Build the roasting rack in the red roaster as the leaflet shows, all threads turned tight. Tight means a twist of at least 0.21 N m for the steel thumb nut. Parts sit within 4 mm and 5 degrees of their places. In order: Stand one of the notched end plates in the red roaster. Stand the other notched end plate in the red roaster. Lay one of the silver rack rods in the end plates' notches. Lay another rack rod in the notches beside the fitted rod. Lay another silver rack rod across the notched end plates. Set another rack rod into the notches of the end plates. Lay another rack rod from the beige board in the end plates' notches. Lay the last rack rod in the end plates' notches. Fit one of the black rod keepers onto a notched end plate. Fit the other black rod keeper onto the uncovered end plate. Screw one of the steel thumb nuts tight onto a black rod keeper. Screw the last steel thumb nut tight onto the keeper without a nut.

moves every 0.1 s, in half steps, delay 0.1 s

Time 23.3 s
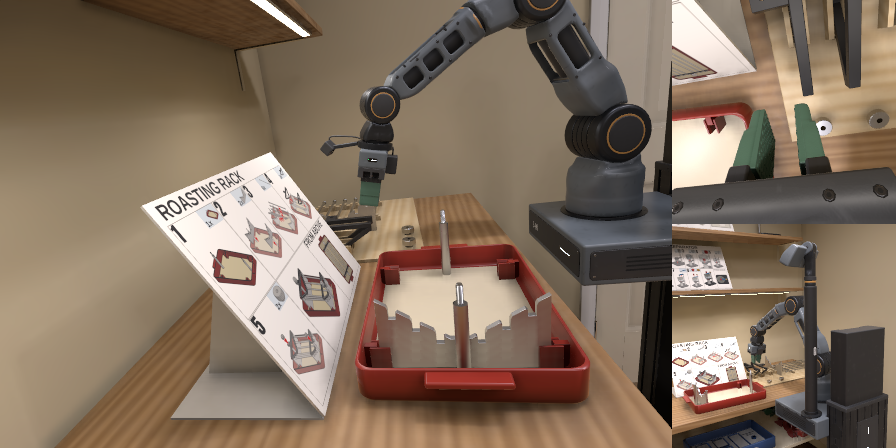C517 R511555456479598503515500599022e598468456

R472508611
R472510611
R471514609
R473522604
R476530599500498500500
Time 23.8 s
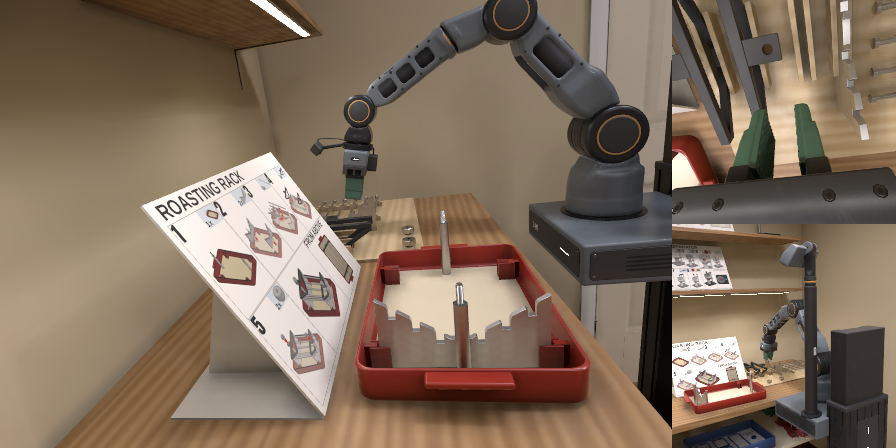C517 R504557485480598503514500599022e590474467

R482534577
R489534548
R495526519
R498514505
hold
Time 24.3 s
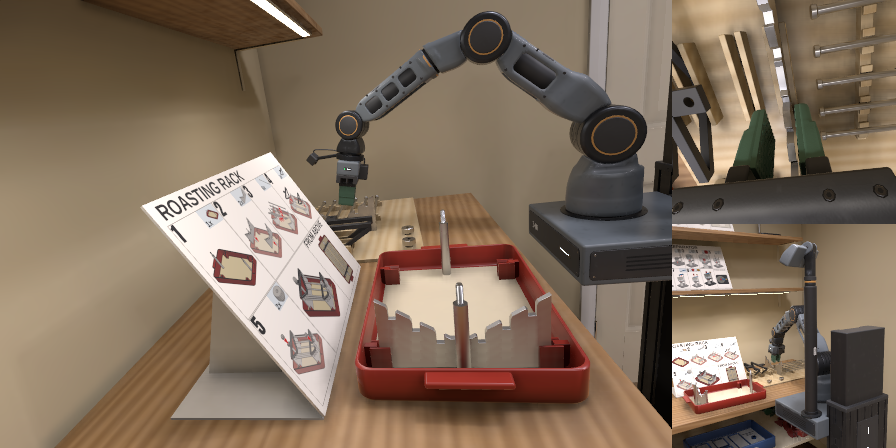C517 R500565502480598503513500599022e583481475

hold
hold
R500514500
R500528500
R502542499
R502546499
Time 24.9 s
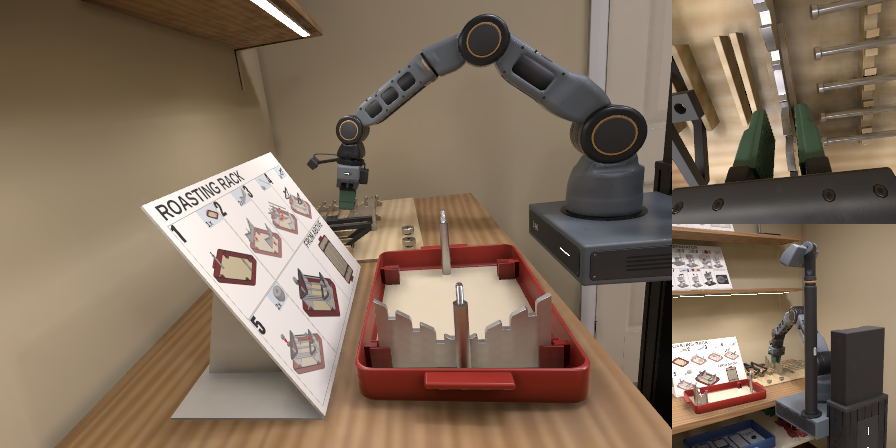C517 R500568502480598503513500599022e582482475

R500540500
R500532500
R500518500
hold
hold
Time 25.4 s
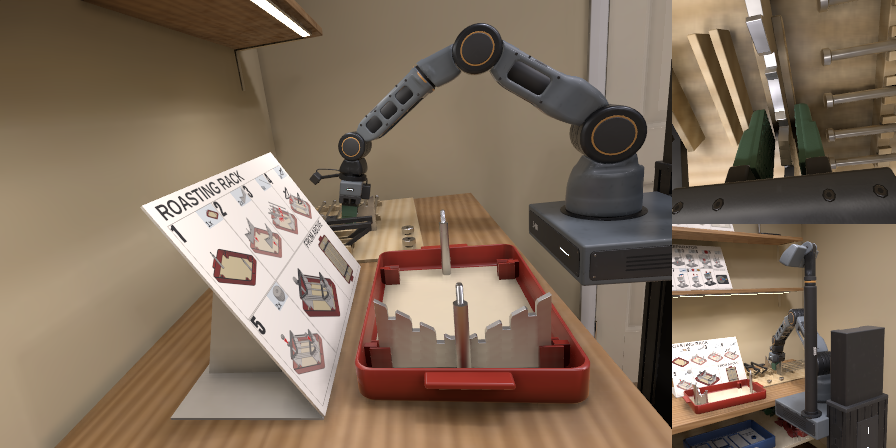C517 R500578502480598503513500599022e580486476

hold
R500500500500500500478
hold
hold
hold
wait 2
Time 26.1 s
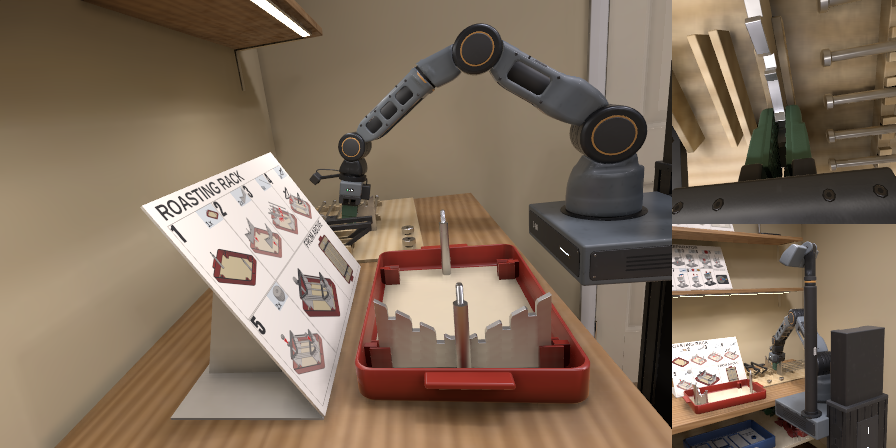C517 R500578502480598503513500599008e580486476

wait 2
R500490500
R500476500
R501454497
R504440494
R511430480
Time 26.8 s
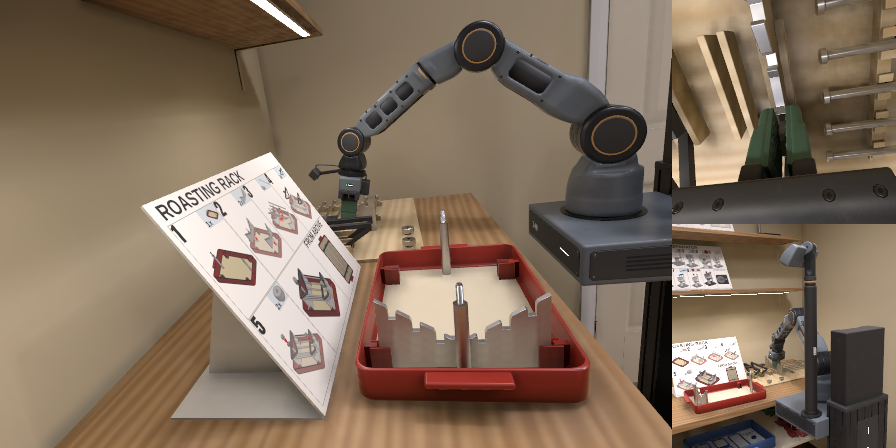C517 R500573502480598503513500599009e581484476

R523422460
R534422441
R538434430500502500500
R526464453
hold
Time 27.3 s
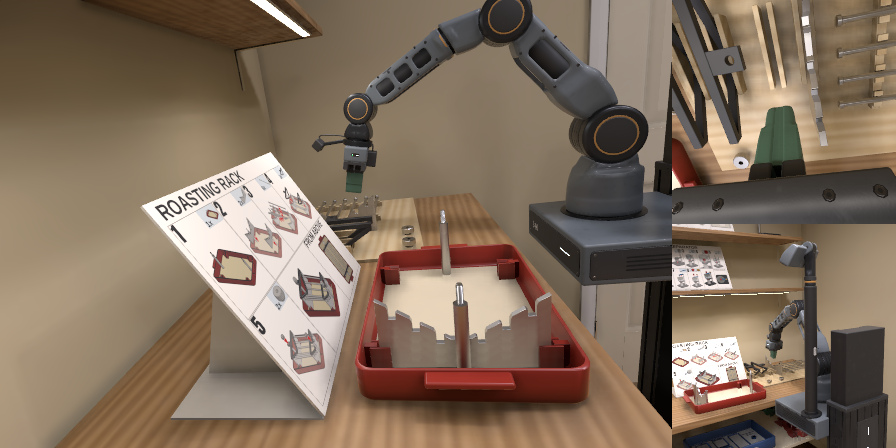C517 R506554490479598503513500599000e592472469

hold
R494504511500500500522
R489508520
R480522536
R476536547
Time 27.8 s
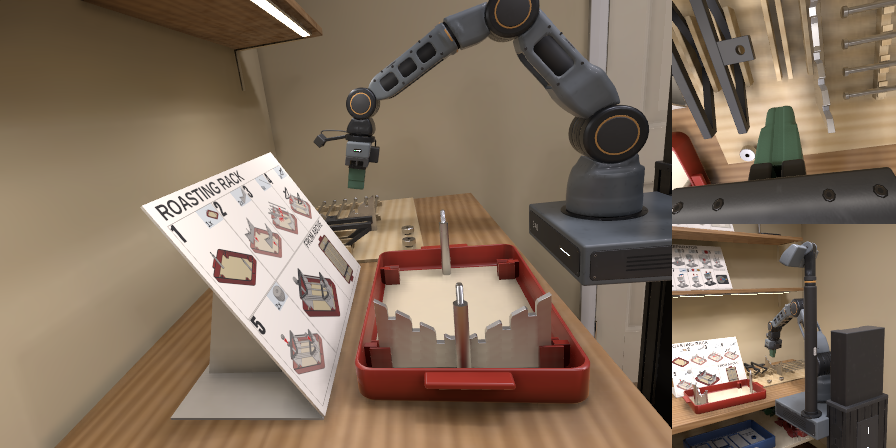C517 R506553490479598503514499599000e593472468

R474546552499498498500
R476546547
R483538533
R492528516
R496514506
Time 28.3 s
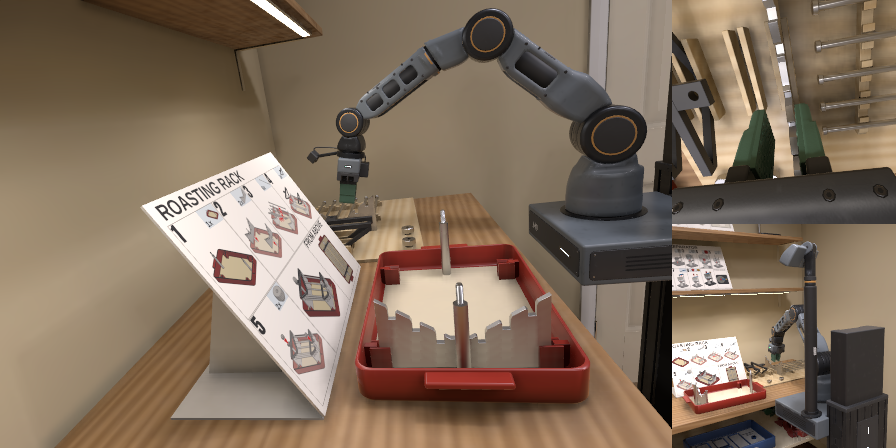C517 R500564501480598503513500599022e584480475

hold
hold
hold
hold
R502514499
R502528499
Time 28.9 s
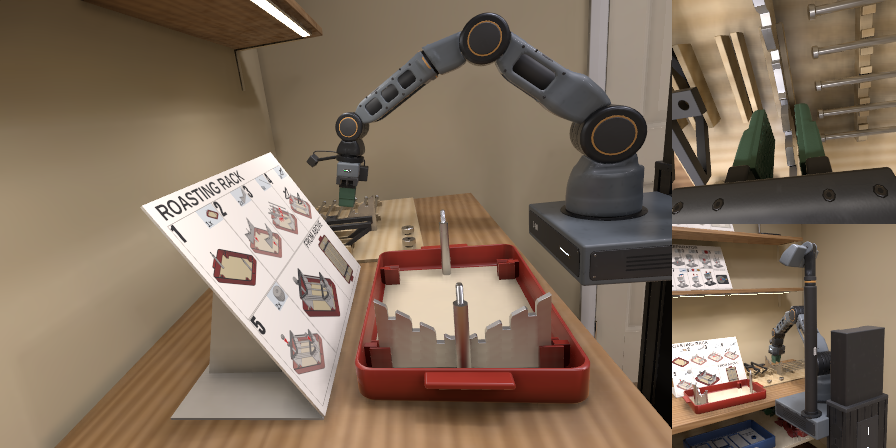C517 R500566502480598503513500599022e583482475

R502542499
R500546500
R500542500
R500532500
R500516500
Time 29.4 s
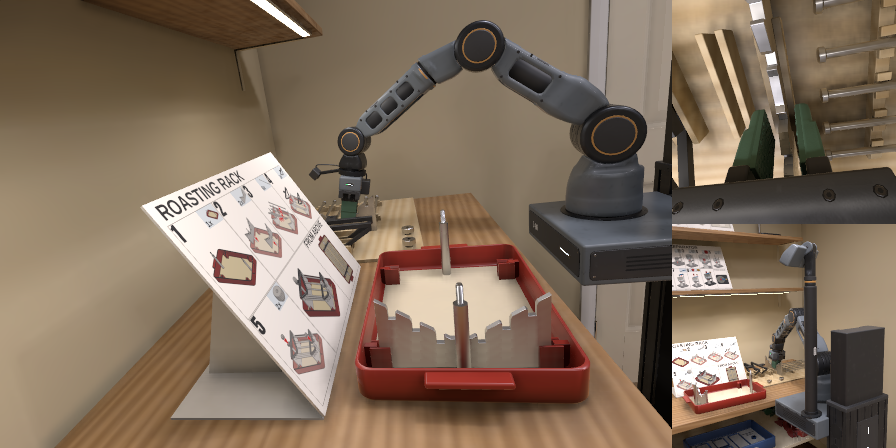C517 R500575502480598503513500599022e580485476

R500506500
R500500500
hold
R500500500500500500478
R500500500
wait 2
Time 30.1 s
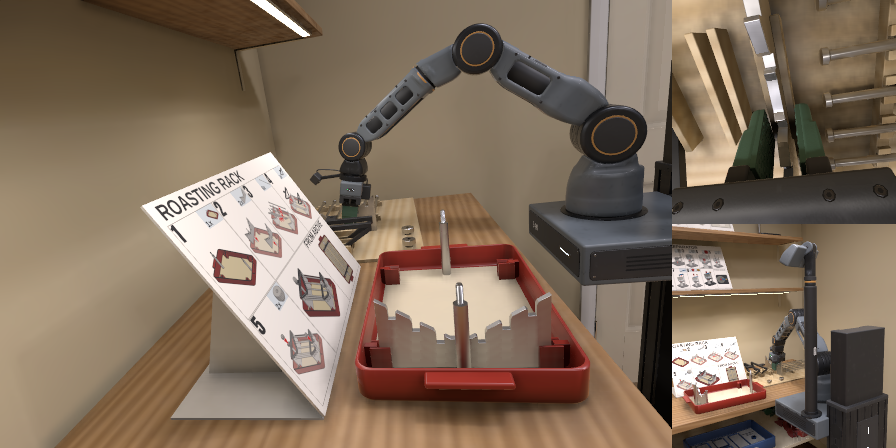C517 R500578502480598503513500599022e580486476

hold
hold
hold
hold
R500496500
R500484500
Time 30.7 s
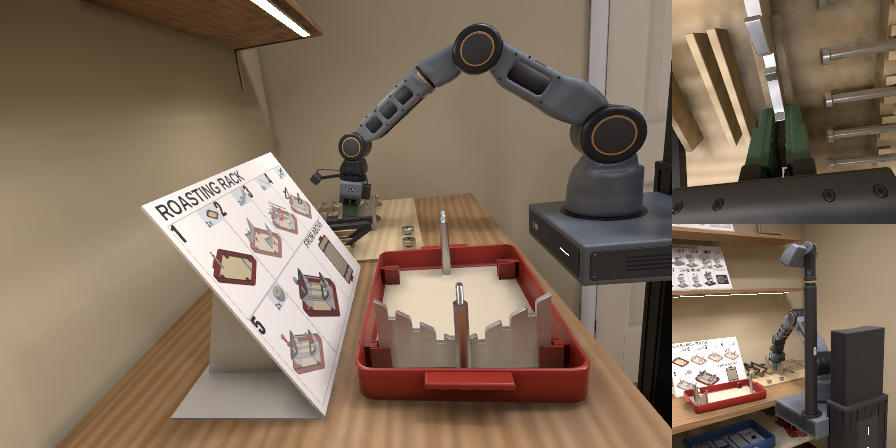C517 R500578502480598503513500599008e580486476

R500466500
R503446497
R506430489501500502500
R516422470
R527420450
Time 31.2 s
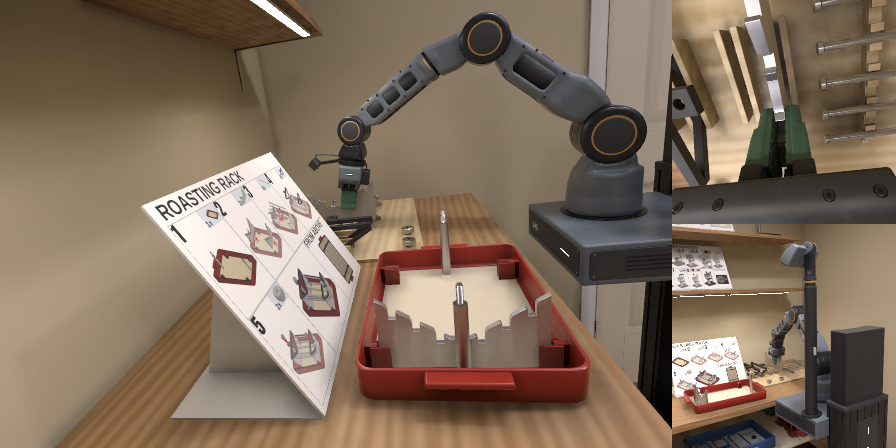C517 R501566500480598503513500599008e583481475

R539426432500502500500
R544434422
R547444414
R548450411498502501500
R550456410
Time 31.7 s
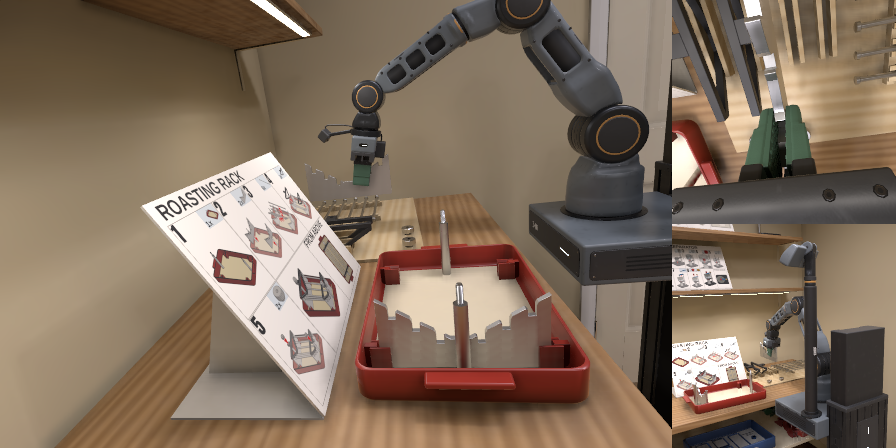C517 R511549481480598504514499599008e597469465

R551460408500502500500
R550466406
R552470405499502498500
R554476404
R553480403
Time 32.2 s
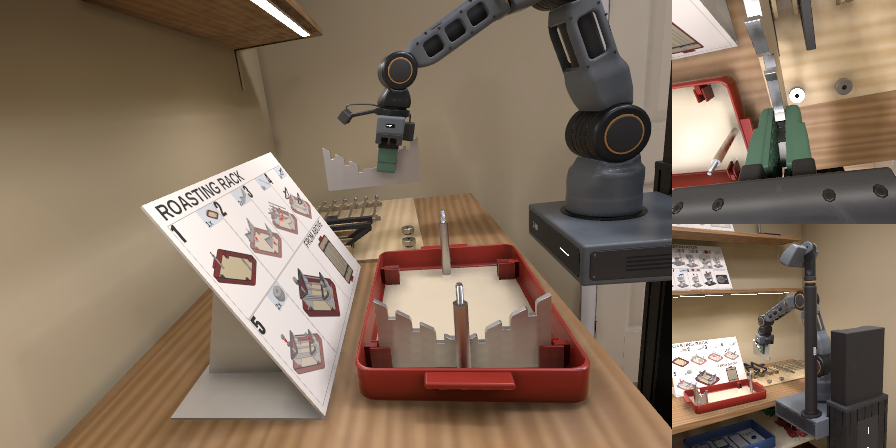C517 R524539457480598504516499599008e613461457

R553486403498502501500
R553492403
R553502403
R553510403500502500500
R550528406
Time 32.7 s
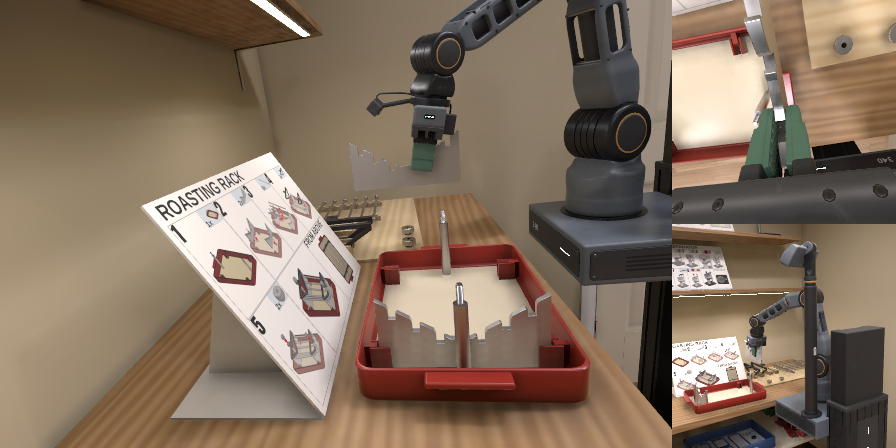C517 R538538432479598504517499598008e624458454

R547546414
R537570431
R527588450
R516598472499502498500
R509594485
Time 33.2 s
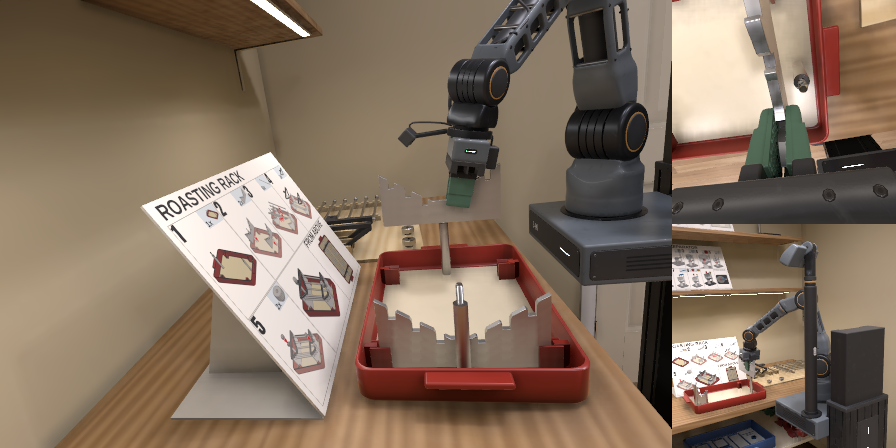C517 R547554414479598505518499598008e621459448

R504572494
R502548499
R500522500
hold
R500498500
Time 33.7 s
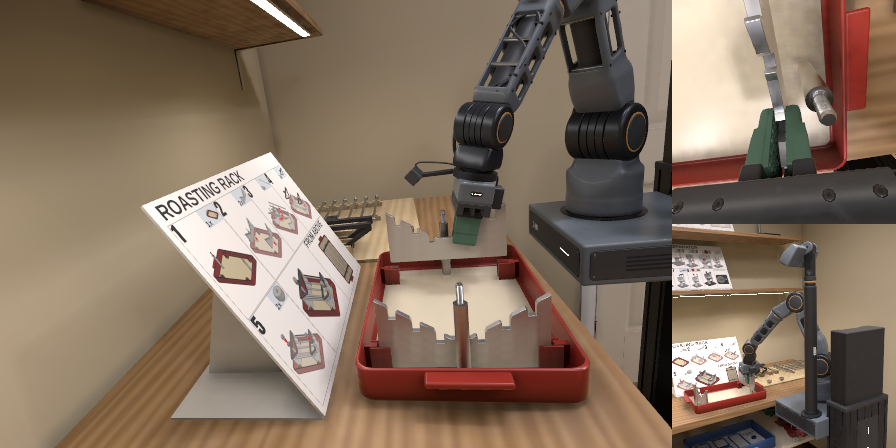C517 R548568413480598505519499598008e613463443

hold
R501500502
R498508501
R498518501499498503500
R498526501
R500526500
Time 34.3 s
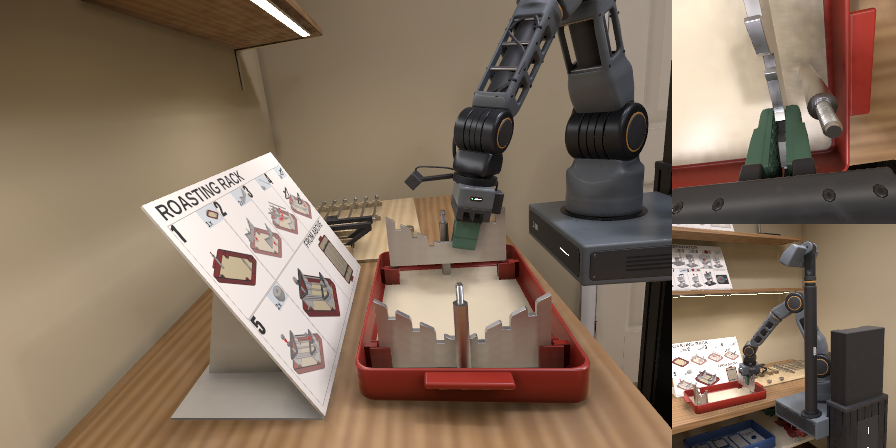C517 R547571413479598504518500598008e612463442

R500526500500500500500
R503526501
R501522502
R501518502
R500510500
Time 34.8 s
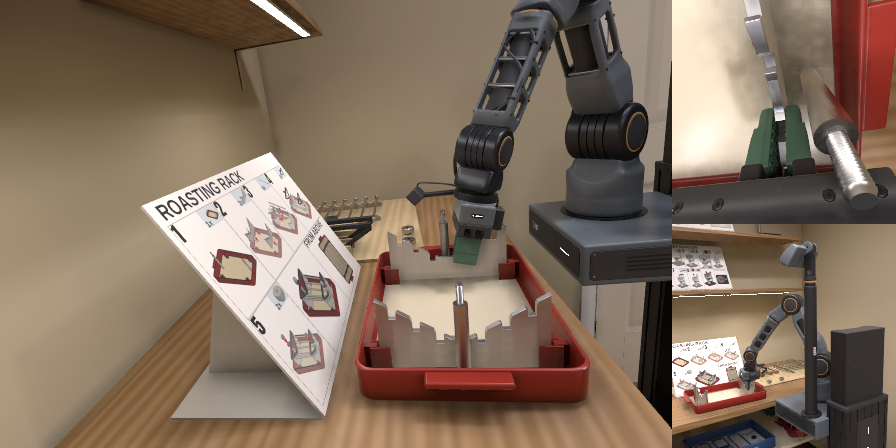C517 R547578413480598504519500598008e608465440

hold
hold
R501500502500500500512
hold
hold
hold
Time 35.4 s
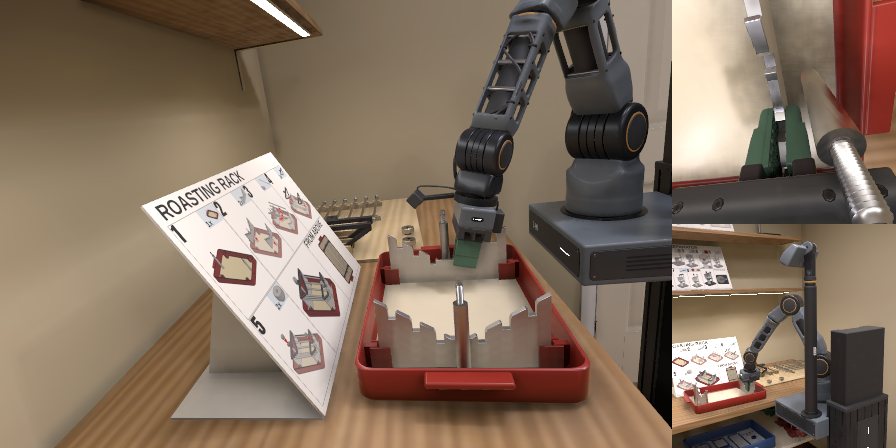C517 R547579413480598504518500598008e607466439

hold
hold
R499492498
R499474498
R500456500
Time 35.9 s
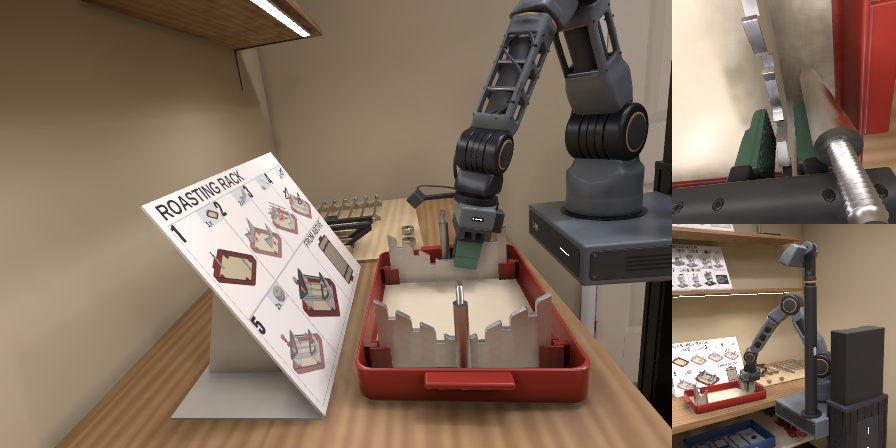C517 R548578413480598504518500598020e607466439

R500444500
R504434509500498500500
R514422524502494499500
R525424550504486498500
R531442576505476496500
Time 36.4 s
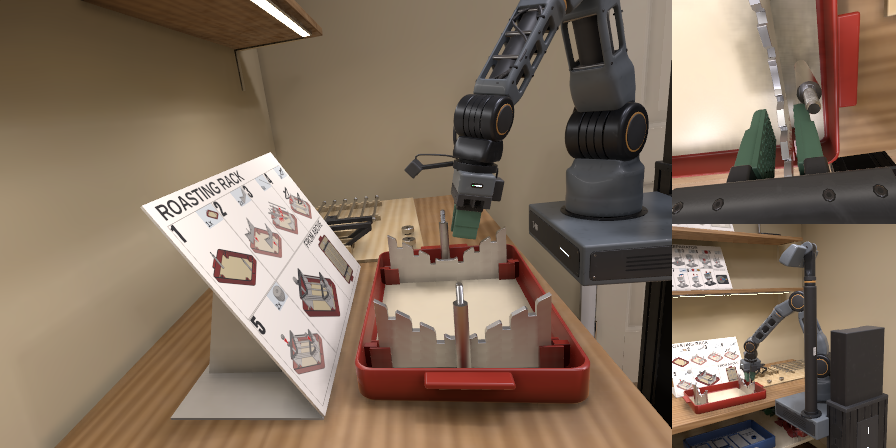C517 R549563415479598504516500599020e617461446

R526464595505470496500
R517480605506466493500
R505490606506464493500
R491498605508464493500
R482502605508464494500
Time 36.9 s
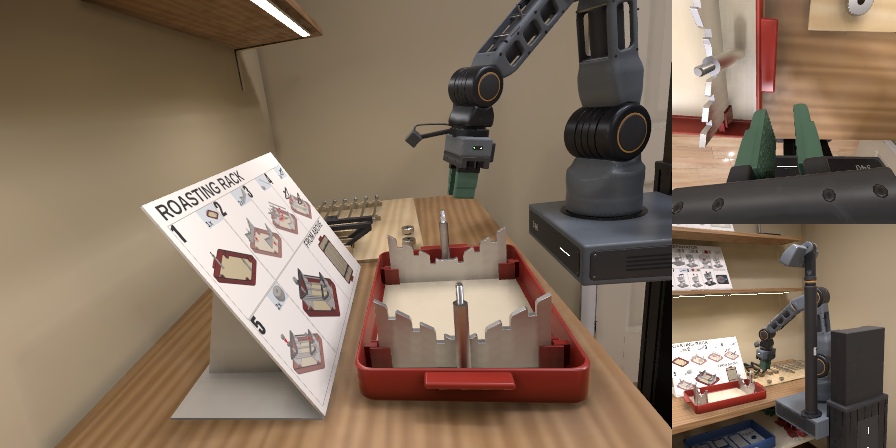C517 R554553439483598502490496599020e632457456

R477504602507464495500
R473508602507464495500
R468510602507464495500
R466512601506464493500
R465512599504464494500
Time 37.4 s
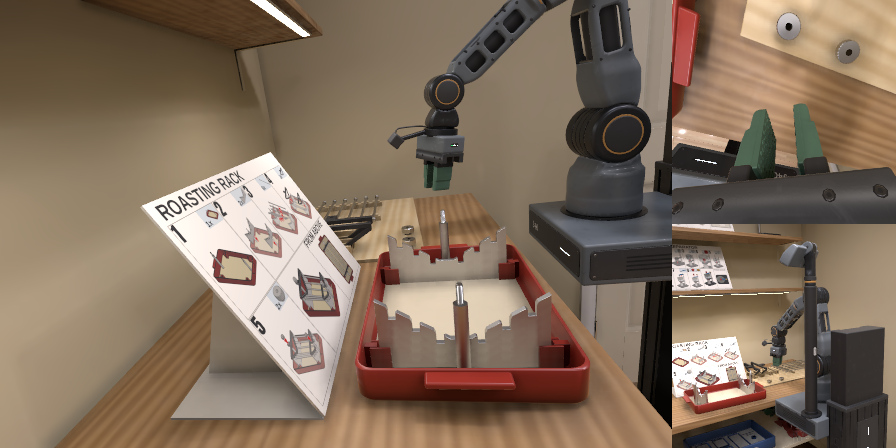C517 R548554465487599502458493591020e626458458

R463516599505462496500
R463518599505462496500
R463518599505464496500
R461518600505464496500
R461520600504462494500
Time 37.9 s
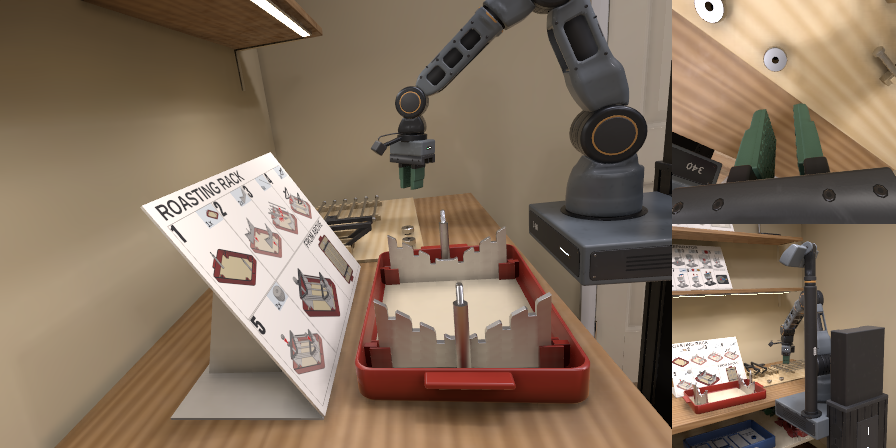C517 R540558490491600501431494572020e612462466

R461524600502462495500
R463526599502464495500
R463526599503464497500
R463528599503464497500
R464532601502462495500
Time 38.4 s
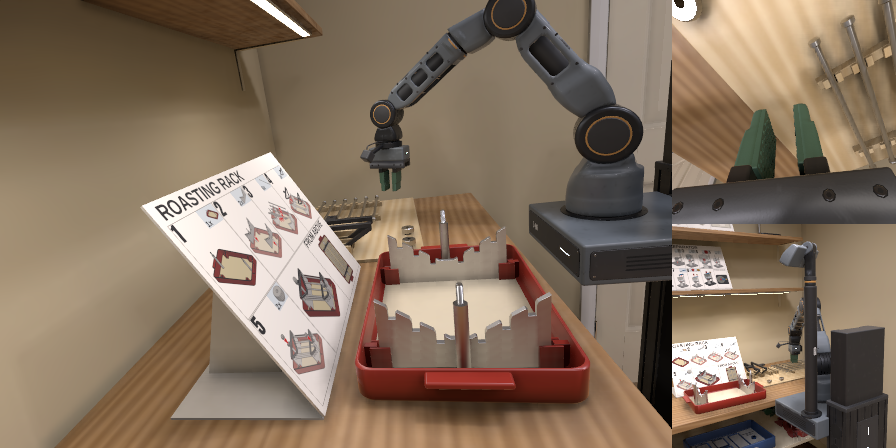C517 R530563516496600500411496545020e597472479

R465538599500464496500
R466542592501466497500
R473542572501474497500
R484538545501484497500
R492528523502492499500
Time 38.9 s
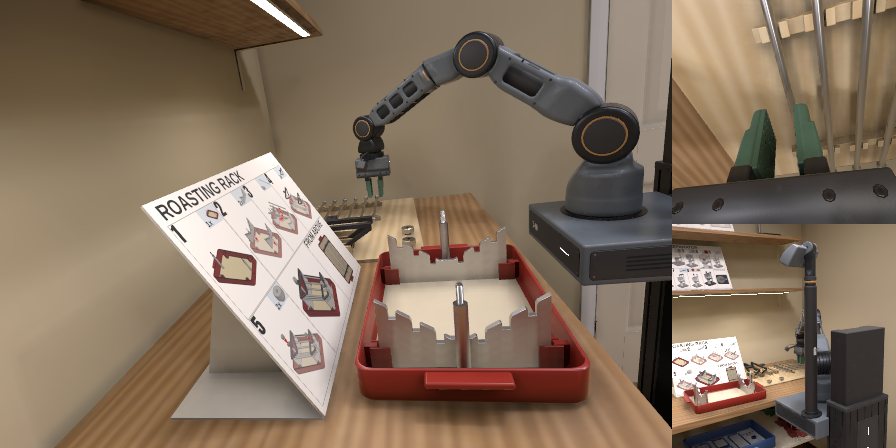C517 R522572539500600499401500517020e586489494

R497514510
R499504503
hold
hold
R502516499500498500500
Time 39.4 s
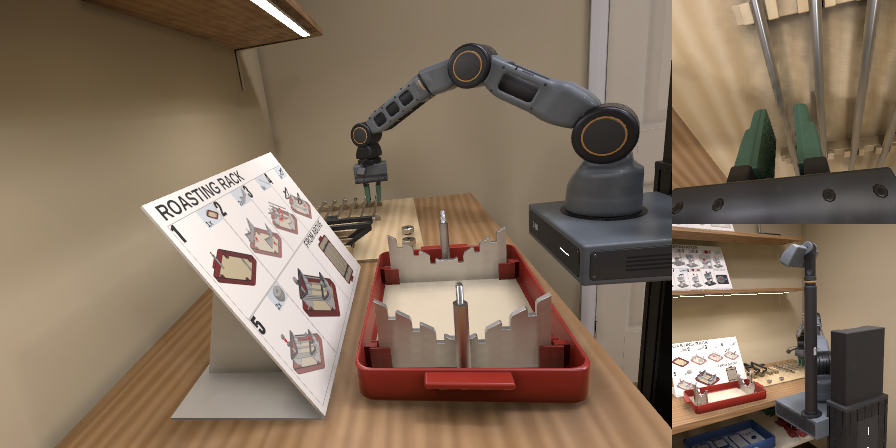C517 R521576542500600500401500513020e584492496

R502532499
R502542499
R500536500
R500522500
R500508500
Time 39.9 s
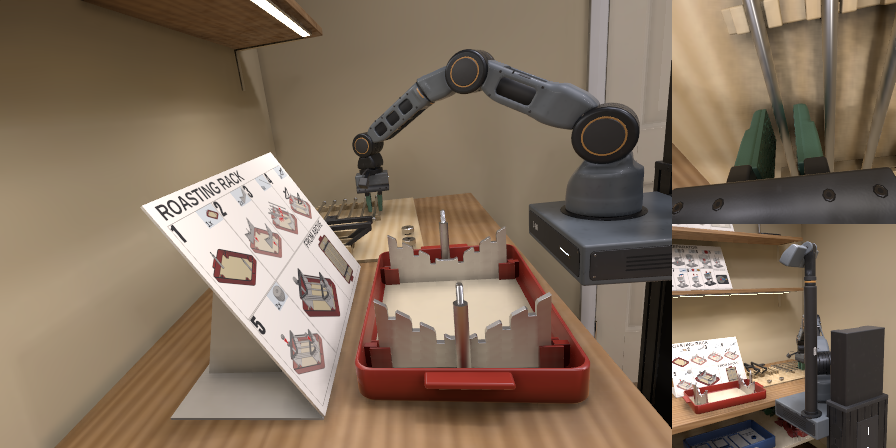C517 R521583542500600500401500512020e583495497

hold
hold
R500500500500500500480
hold
hold
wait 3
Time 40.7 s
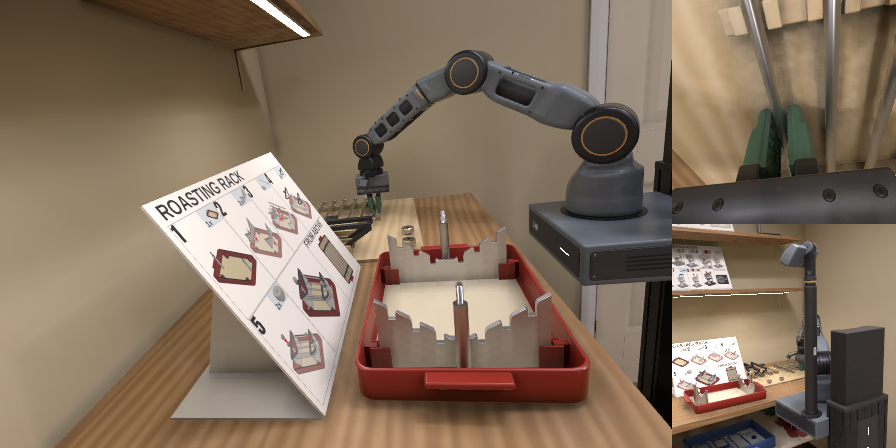C517 R521584542500600500401500512008e582495497

R502496499
R503484497
R505470485
R510464457
R515464425
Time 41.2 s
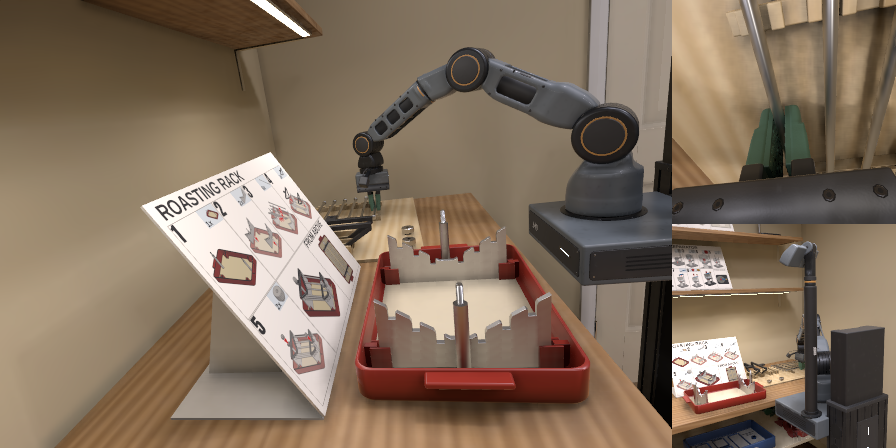C517 R522581541500600500401500513007e583493496

R517466404
R518468397500502500500
R518474395
R519476393
R518478391
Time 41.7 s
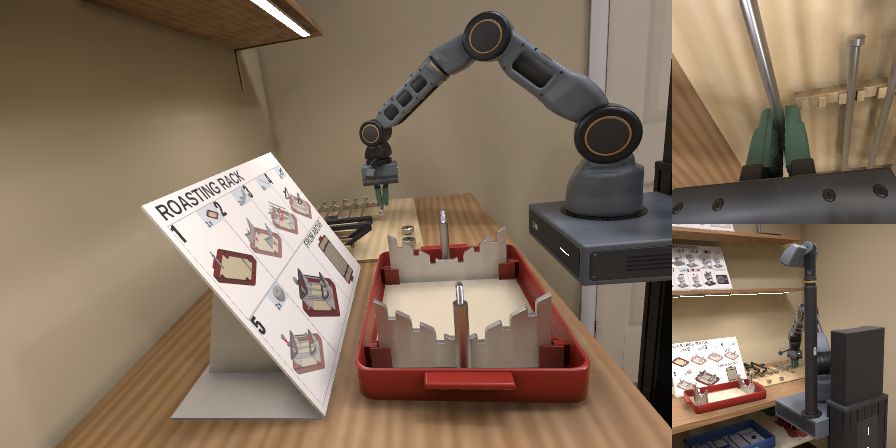C517 R526573518500600501401500513007e590478483

R514478393
R512480391499502498500
R511480390
R511482390
R509482390498502501500
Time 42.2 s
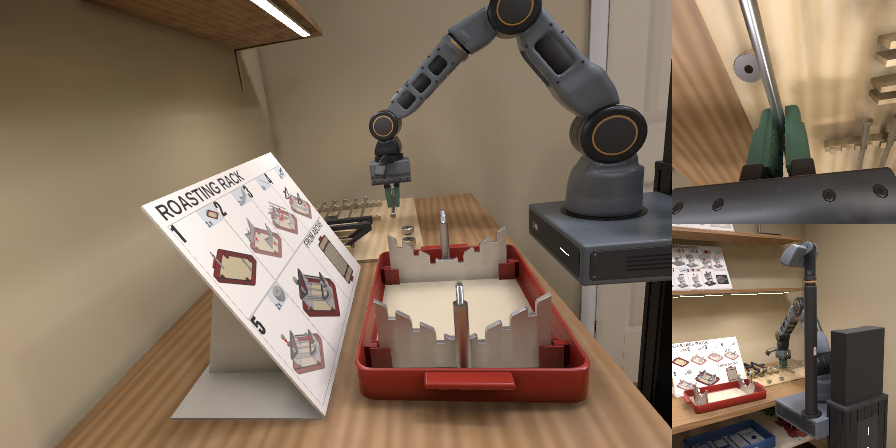C517 R529568490500600501401500514007e597469469

R507484391
R506484389
R506486389
R505488390
R502490389
